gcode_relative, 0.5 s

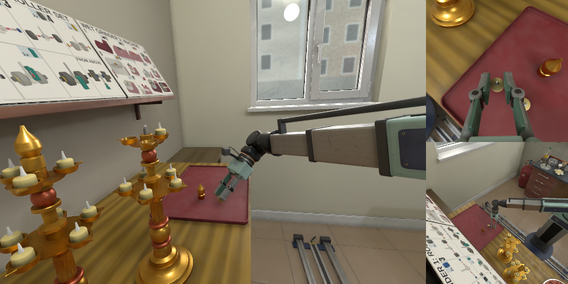R 573 -472 61, 57 47 -67, 64 -77 0, 21. Camera 474 121 403, 19 -95 -25, -98 -18 -6

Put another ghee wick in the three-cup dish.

G91 G1 X42.8 Y56.0 Z93.7 A-0.2 B0.3 C-4.6 S19.6
